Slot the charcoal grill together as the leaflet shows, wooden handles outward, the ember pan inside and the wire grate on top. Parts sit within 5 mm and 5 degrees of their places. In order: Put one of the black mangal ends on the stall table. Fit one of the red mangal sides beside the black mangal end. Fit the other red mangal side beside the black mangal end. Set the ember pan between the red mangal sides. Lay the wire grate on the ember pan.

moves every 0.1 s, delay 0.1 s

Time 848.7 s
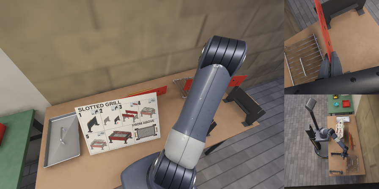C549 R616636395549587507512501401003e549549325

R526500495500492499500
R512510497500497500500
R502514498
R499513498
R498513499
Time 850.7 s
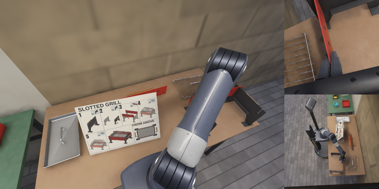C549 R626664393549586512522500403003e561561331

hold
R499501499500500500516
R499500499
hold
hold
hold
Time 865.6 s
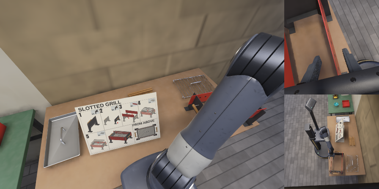C549 R622650344544589510523500403051e555537300

R448492489500500500500
R447492488
R447491488
R447491489
R447492489
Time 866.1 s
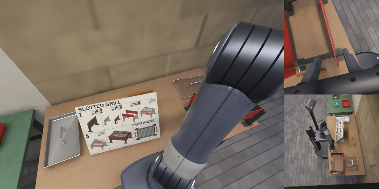C549 R596645339545589511523500403051e536529290

R448492489
R447492489
R447492489
R449492489
R447493489500499501500
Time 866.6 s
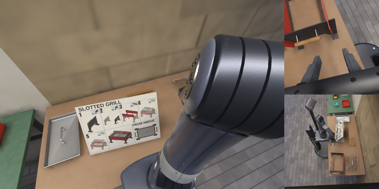C549 R565640333545589511523500403051e523526274

R447494490500497500500
R448494492499496500500
R448495493499495501500
R446496493500492501500
R446497494500491501500
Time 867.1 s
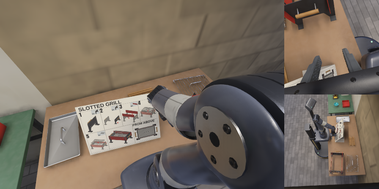C549 R535637328545588514530500405051e523526262

R446498495499489501500
R446499496499487501500
R444499496500485501500
R444500496500485501500
R444500497499484501500
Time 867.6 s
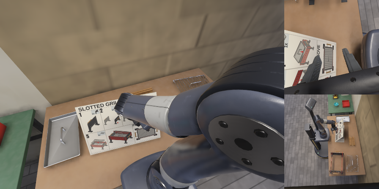C549 R506636325540588525552501414051e526526266

R445500497499484501500
R443501496499484501500
R444501496500484500500
R443500497500484500500
R444500496499484501500
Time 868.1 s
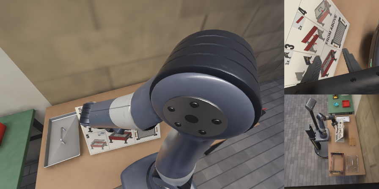C549 R476636323532588536575500434051e514526275

R444501496499484501500
R443501496500484501500
R444501496500484501500
R444501496499484500500
R444501496500484500500
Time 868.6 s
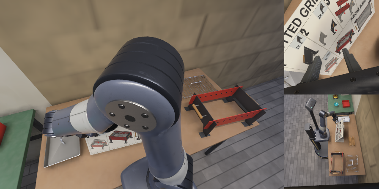C549 R448636321521588542590500456051e497529278

R443503496500483501500
R444506497500482501500
R445510499500482500500
R446516500500482501500
R449522502500483501500
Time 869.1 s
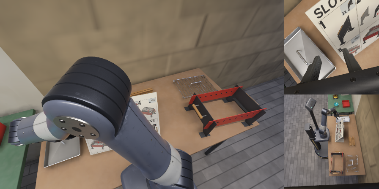C549 R414639319506588547599499489051e479536279

R453529505501483501500
R457534507501483501500
R462538509501483501500
R465540510501483501500
R470538510501486502500
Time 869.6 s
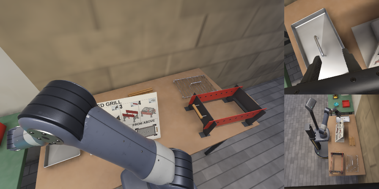C549 R390657322491587548598499521051e461550282

R476535511501489502500
R484528511500493501500
R491521510
R497511505
R500503501
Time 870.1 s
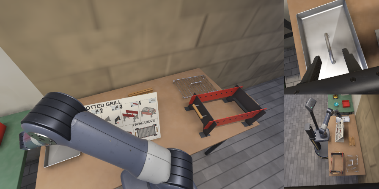C549 R380673328483587547594500534051e450563286

hold
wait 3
R502499501
R503499501
hold
hold
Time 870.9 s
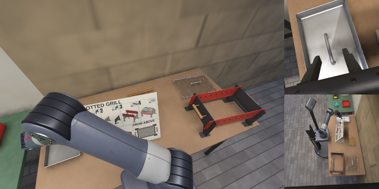C549 R381673328483587547594500534051e450563287

hold
R495505504500500500482
R490513508
R491520512
R495522513
R497520511
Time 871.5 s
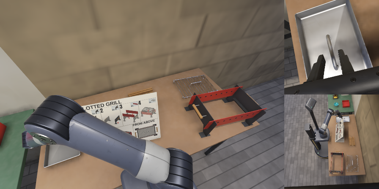C549 R378677330483587547594500534033e447569289

R498514508
R499507504
hold
hold
hold
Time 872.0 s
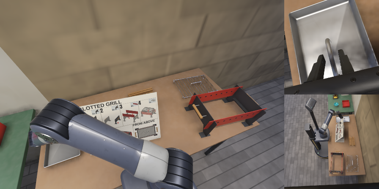C549 R376685335483587547594500534033e444575291

R501499500500500500468
hold
hold
hold
hold
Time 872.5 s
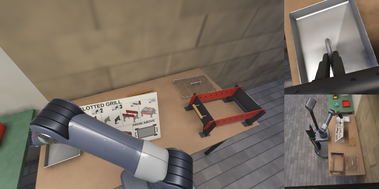C549 R376685335483587547594500534010e444575291

hold
R501494500
R501483500
R501471500
R501463499
R500465499
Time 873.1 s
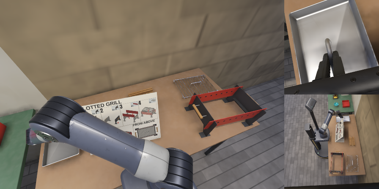C549 R376679335484587547594500534010e446571291

R500471499
R501481500
hold
hold
hold
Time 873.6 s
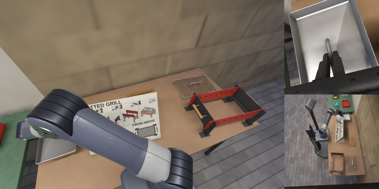C549 R376668335483587547594500534010e450564290

hold
R500485499
R500471498
R499458497501501501500
R499452497501502501500
